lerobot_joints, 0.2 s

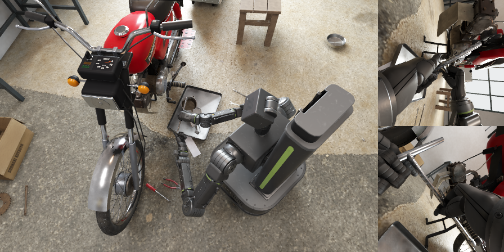R joints 37 5 -66 99 -21 -58 43, 528 140 237, 62 12 -78, 63 52 58, 0, tips 11 45 99, 18 23 94, 5 39 51, -9 36 47, -18 35 42. L joints -13 48 -21 112 12 20 157, 440 172 252, 30 -82 49, -88 -4 47, 0, tips 46 -84 66, 19 -39 46, 4 -37 44, -10 -36 39, -24 -37 41. Torso joints 37. Base. Camera -157 516 1551, 40 -26 -88, -65 -76 -7
{"right_j1.pos": 37.0, "right_j2.pos": 5.0, "right_j3.pos": -66.4, "right_j4.pos": 98.5, "right_j5.pos": -20.8, "right_j6.pos": -57.9, "right_j7.pos": 42.9, "right_grip.pos": 0, "right_thumb_x.pos": 10.5, "right_thumb_y.pos": 44.8, "right_thumb_z.pos": 98.6, "right_index_x.pos": 18.0, "right_index_y.pos": 23.1, "right_index_z.pos": 94.3, "right_middle_x.pos": 5.2, "right_middle_y.pos": 38.9, "right_middle_z.pos": 50.8, "right_ring_x.pos": -8.7, "right_ring_y.pos": 36.1, "right_ring_z.pos": 46.7, "right_little_x.pos": -18.4, "right_little_y.pos": 34.8, "right_little_z.pos": 42.3, "left_j1.pos": -13.4, "left_j2.pos": 48.4, "left_j3.pos": -21.1, "left_j4.pos": 111.9, "left_j5.pos": 11.9, "left_j6.pos": 20.0, "left_j7.pos": 157.3, "left_grip.pos": 0, "left_thumb_x.pos": 45.8, "left_thumb_y.pos": -84.2, "left_thumb_z.pos": 65.7, "left_index_x.pos": 18.9, "left_index_y.pos": -38.6, "left_index_z.pos": 46.3, "left_middle_x.pos": 4.1, "left_middle_y.pos": -37.5, "left_middle_z.pos": 44.3, "left_ring_x.pos": -10.5, "left_ring_y.pos": -35.7, "left_ring_z.pos": 39.2, "left_little_x.pos": -24.3, "left_little_y.pos": -36.7, "left_little_z.pos": 41.1, "t1.pos": 37.4, "forward.pos": 0.0, "left.pos": 0.0, "turn_left.pos": 0.0}

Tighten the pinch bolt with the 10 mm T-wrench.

{"right_j1.pos": 40.9, "right_j2.pos": 0.0, "right_j3.pos": -65.6, "right_j4.pos": 88.2, "right_j5.pos": -19.6, "right_j6.pos": -53.2, "right_j7.pos": 43.6, "right_grip.pos": 0, "right_thumb_x.pos": 19.7, "right_thumb_y.pos": 73.8, "right_thumb_z.pos": 77.5, "right_index_x.pos": 24.4, "right_index_y.pos": 1.1, "right_index_z.pos": 69.4, "right_middle_x.pos": 5.5, "right_middle_y.pos": 38.1, "right_middle_z.pos": 52.5, "right_ring_x.pos": -8.8, "right_ring_y.pos": 36.3, "right_ring_z.pos": 46.5, "right_little_x.pos": -18.1, "right_little_y.pos": 34.8, "right_little_z.pos": 42.2, "left_j1.pos": -5.7, "left_j2.pos": 54.8, "left_j3.pos": -26.9, "left_j4.pos": 109.0, "left_j5.pos": 23.5, "left_j6.pos": 19.8, "left_j7.pos": 162.0, "left_grip.pos": 0, "left_thumb_x.pos": 46.3, "left_thumb_y.pos": -83.8, "left_thumb_z.pos": 65.6, "left_index_x.pos": 19.2, "left_index_y.pos": -40.1, "left_index_z.pos": 46.3, "left_middle_x.pos": 4.1, "left_middle_y.pos": -40.2, "left_middle_z.pos": 44.1, "left_ring_x.pos": -10.7, "left_ring_y.pos": -37.9, "left_ring_z.pos": 38.3, "left_little_x.pos": -25.2, "left_little_y.pos": -38.2, "left_little_z.pos": 41.2, "t1.pos": 37.0, "forward.pos": 0.0, "left.pos": 0.0, "turn_left.pos": 0.0}
